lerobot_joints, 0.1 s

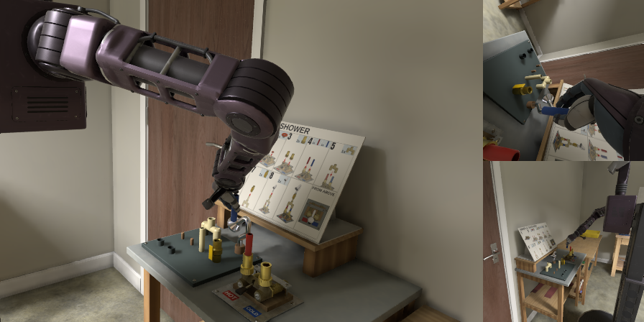R joints 75 61 -118 118 -15 -13 39, 438 -125 185, 59 7 -81, 7 99 14, 11, tips 13 27 104, 20 50 105, 6 51 105, -8 34 50, -18 34 45. Torso joints 833. Base. Camera -124 -842 513, 61 76 -23, 79 -62 6
{"j1.pos": 74.5, "j2.pos": 61.1, "j3.pos": -118.3, "j4.pos": 117.7, "j5.pos": -14.7, "j6.pos": -13.3, "j7.pos": 39.2, "grip.pos": 13, "thumb_x.pos": 12.7, "thumb_y.pos": 27.3, "thumb_z.pos": 104.2, "index_x.pos": 19.6, "index_y.pos": 50.0, "index_z.pos": 105.2, "middle_x.pos": 5.6, "middle_y.pos": 50.8, "middle_z.pos": 105.1, "ring_x.pos": -8.3, "ring_y.pos": 34.4, "ring_z.pos": 49.8, "little_x.pos": -18.0, "little_y.pos": 33.6, "little_z.pos": 45.2, "t1.pos": 833.3, "forward.pos": 0.0, "left.pos": 0.0, "turn_left.pos": 0.0}

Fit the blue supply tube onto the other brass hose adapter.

{"j1.pos": 88.2, "j2.pos": 68.1, "j3.pos": -130.4, "j4.pos": 115.8, "j5.pos": -10.0, "j6.pos": -3.0, "j7.pos": 35.6, "grip.pos": 0, "thumb_x.pos": 13.3, "thumb_y.pos": 34.4, "thumb_z.pos": 102.4, "index_x.pos": 19.0, "index_y.pos": 46.4, "index_z.pos": 104.1, "middle_x.pos": 5.3, "middle_y.pos": 47.5, "middle_z.pos": 103.6, "ring_x.pos": -8.4, "ring_y.pos": 34.0, "ring_z.pos": 50.1, "little_x.pos": -17.7, "little_y.pos": 33.6, "little_z.pos": 45.3, "t1.pos": 833.3, "forward.pos": 0.0, "left.pos": 0.0, "turn_left.pos": 0.0}
